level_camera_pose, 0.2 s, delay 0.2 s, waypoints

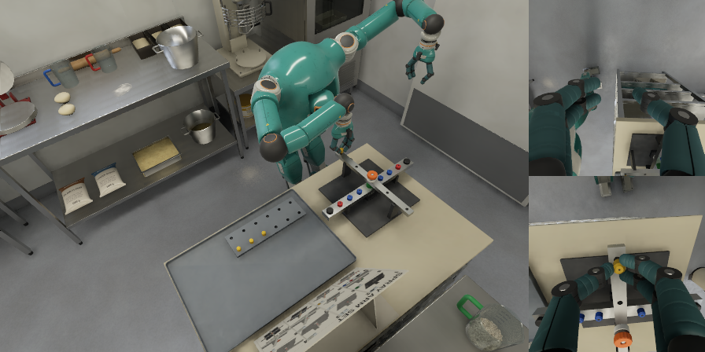R 212 961 921, 5 100 4, 84 -6 54, 5, tips 0 -12 145, 12 11 146, -12 10 146. L 580 878 1235, 0 100 -1, 54 -1 -84, 40, tips 0 29 146, 12 -29 146, -12 -28 146. Base. Camera 1099, -8 76 64, 99 10 0
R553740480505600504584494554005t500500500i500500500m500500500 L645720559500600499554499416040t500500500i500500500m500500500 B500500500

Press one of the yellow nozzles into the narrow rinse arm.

R553743480505600504584494554000t500508497i500493497m500495498 L645720558500600500554500416041m500499501
